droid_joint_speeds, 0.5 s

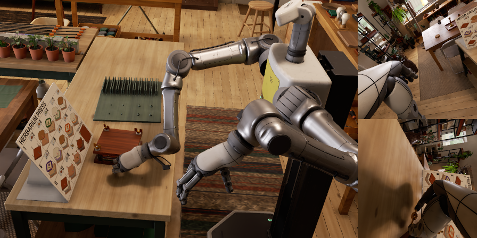R joints 89 7 -118 83 27 -71 75, 685 109 27, 51 -51 -70, 74 67 5, 20, tips 14 22 134, 16 70 136, 7 47 72, -11 44 63. L joints 126 130 -101 99 -87 80 -172, 403 615 408, 0 -1 -100, -97 -26 0, 104, tips 9 10 133, 25 -112 135, 6 -113 135, -11 -113 131. Torso joints 727. Base. Camera 507 1358 1107, -3 -83 -55, -100 0 6

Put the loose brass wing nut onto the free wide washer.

[0.10, 0.01, 0.06, 0.12, 0.08, -0.08, -0.02, 0.95, 0.000, 0.000, 0.000, 0.000, 0.000, 0.000, 0.000, 0.000, 0.000, 0.000, 0.002, -0.001, 0.00, 0.00, -0.01, 0.01, 0.00, -0.01, 0.00, 0.00, 0.000, 0.000, 0.000, 0.000, 0.000, 0.000, 0.000, 0.000, 0.000, 0.000, 0.000, 0.000, 0.005, 0.000, 0.000, 0.000]
